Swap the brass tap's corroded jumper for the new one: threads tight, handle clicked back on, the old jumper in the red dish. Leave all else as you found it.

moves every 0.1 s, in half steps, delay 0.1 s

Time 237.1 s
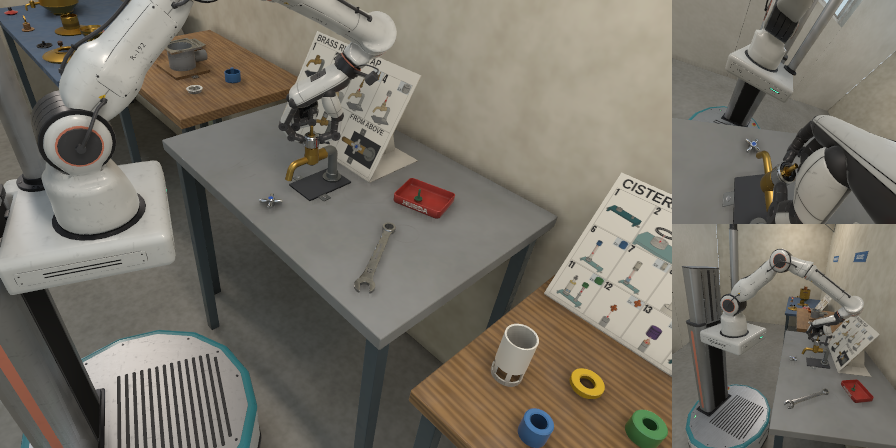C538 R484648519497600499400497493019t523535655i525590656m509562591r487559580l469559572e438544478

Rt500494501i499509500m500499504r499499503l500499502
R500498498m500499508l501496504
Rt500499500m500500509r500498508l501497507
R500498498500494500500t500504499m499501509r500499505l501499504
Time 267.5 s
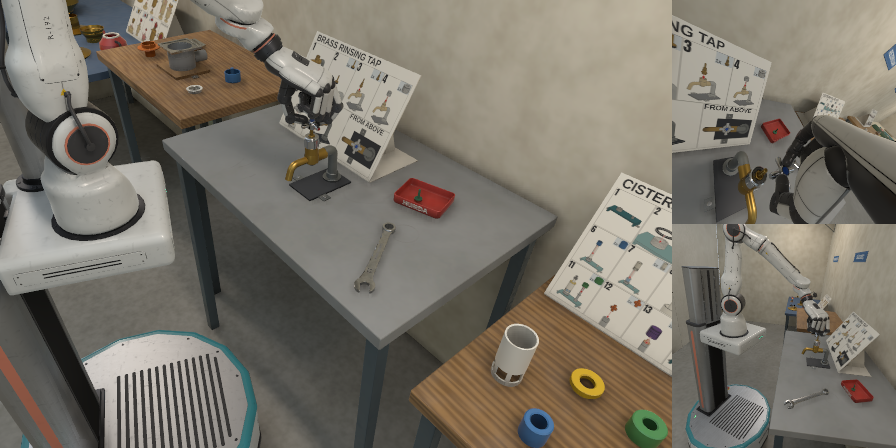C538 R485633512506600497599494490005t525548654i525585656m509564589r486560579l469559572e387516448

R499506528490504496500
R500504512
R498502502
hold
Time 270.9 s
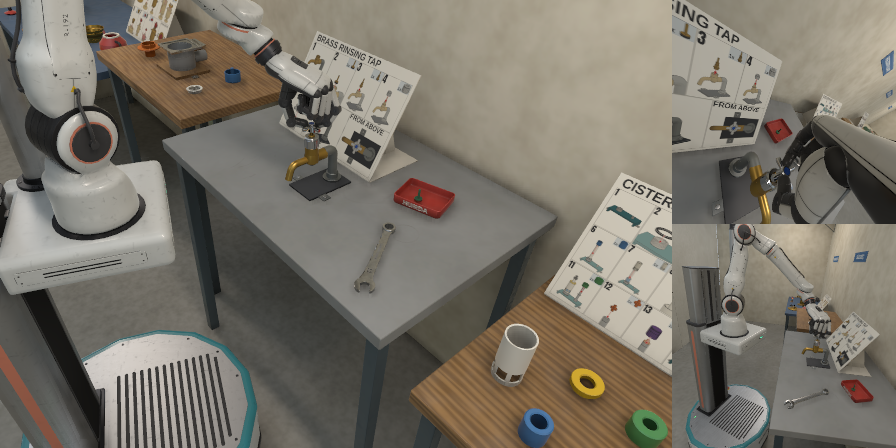C538 R485638518507599492599492488004t522549654i525583657m509564589r486560579l469559572e393517457

Rt504516493
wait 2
R500498496t502508496i501492496
Rt500501500i500499500
R500500496t500499500i500501500
R498496496t500499500i500502500
R498480498t500498500i500502500
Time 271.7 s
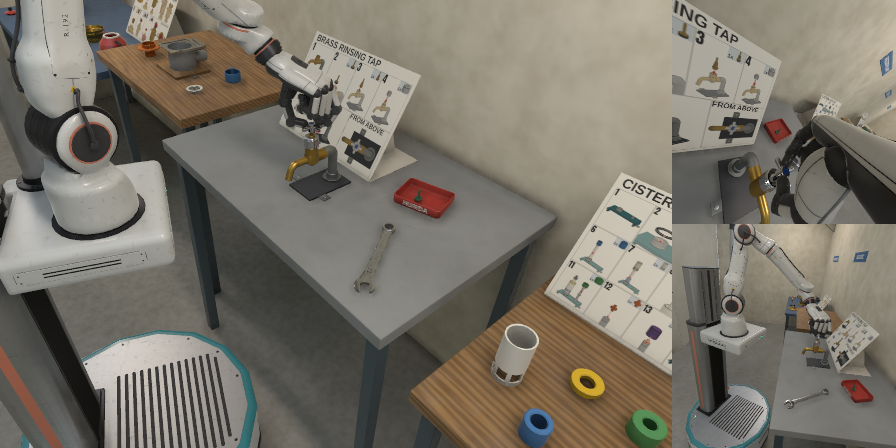C538 R485638517508599492599491488006t522547655i526584657m509564589r486560579l469559572e393517457

R500458498502500498500t500501500i500499500
R500438496508500492500t500496500i499505500m500499503r500499502l500499502
R498430496514500486500t500490499i498511499m500499508r500496504l500499504
R496424496525498477500t500485502i498516500m500497510r500498508l500498504
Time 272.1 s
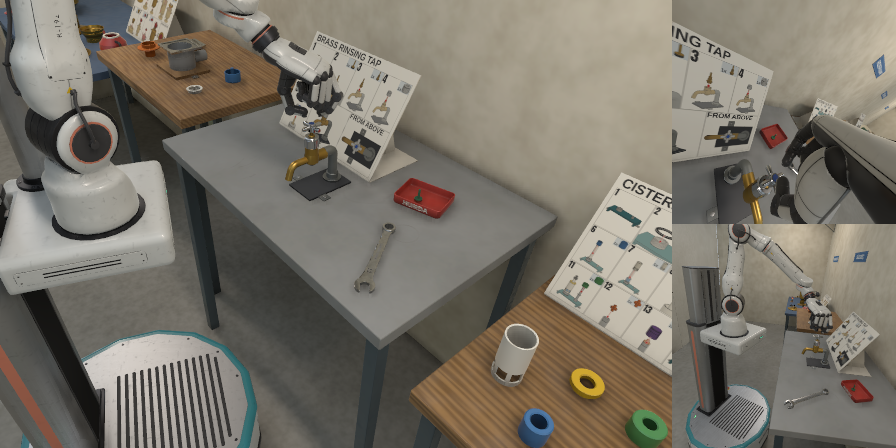C538 R485628517511599495598488487011t523544655i526588657m509563591r486560581l469559574e389516452

R496418496535496465500t497484511i496516510m500499510r500499506l501498508
R496422494537496461500t498486518i497512518m500500508r500500504
R496428496535498463500t500490516r500500503l500501504
R498444498529498471500t501495509i500503507m500500503r500500503l501500502
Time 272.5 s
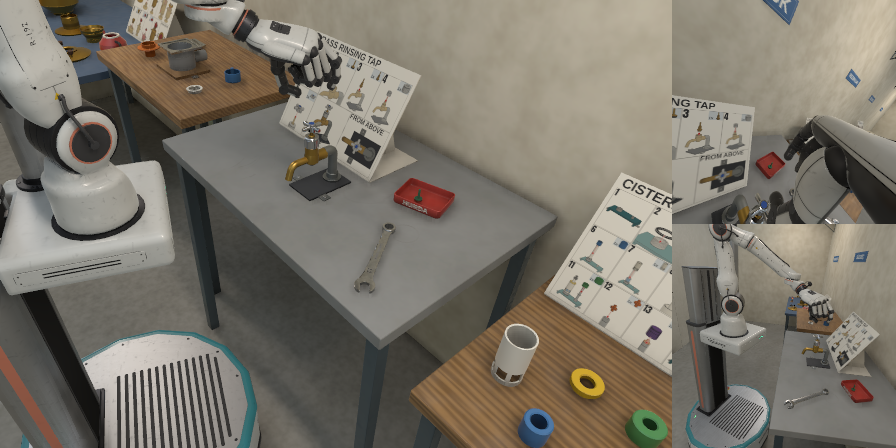C538 R486611518535592519593468484040t520524670i521609672m509562603r486557588l469556582e376517436

R498458500523498479500i500503503r500500503
R500478500512498488500t500496502r500500503l501498502
Rt500499500r500500503
Rt500501499
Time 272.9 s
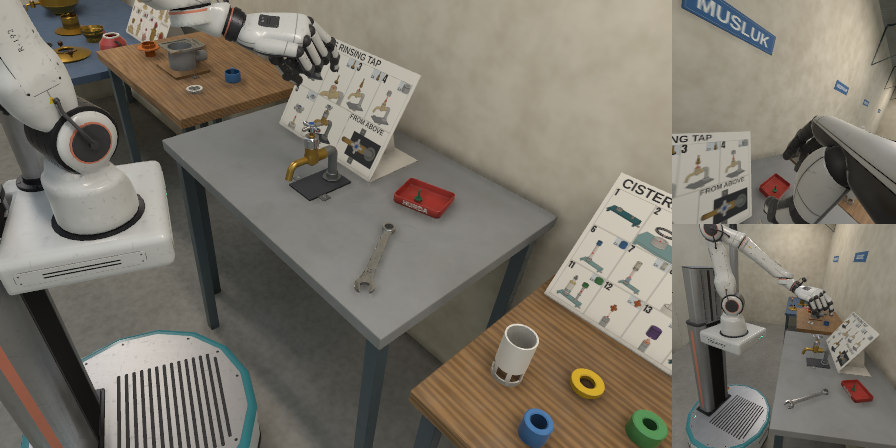C538 R486603518546583532589458480047t521519676i521612676m509561605r486557592l470556584e370518428

hold
hold
hold
hold
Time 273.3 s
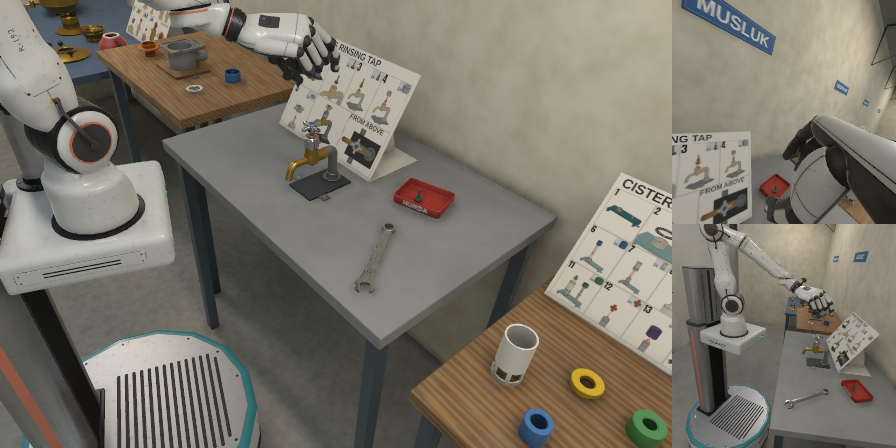C538 R486603519546583532589458480045t521521675i521612676m509561605r486557594l470555585e370518428

hold
hold
hold
hold
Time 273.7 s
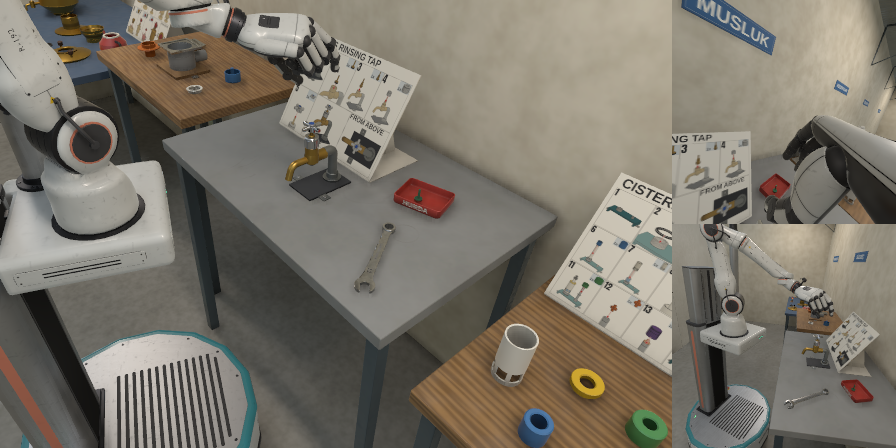C538 R486603519546583532589458480045t521521675i521612676m509561605r486557594l470555585e370518428

done
